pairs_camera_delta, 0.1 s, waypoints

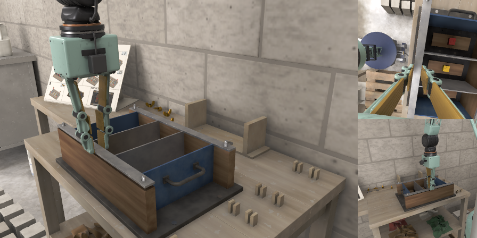R -196 50 742, 1 94 35, 76 -24 61, 23. Base. Camera 448, -2 -94 -35

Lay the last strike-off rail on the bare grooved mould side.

position x=+0 y=-2 z=-1 rotation rx=+0.4 ry=+0.1 rz=+0.0 grip=-9 | base forward=+0 left=+0 turn_left=+0.0
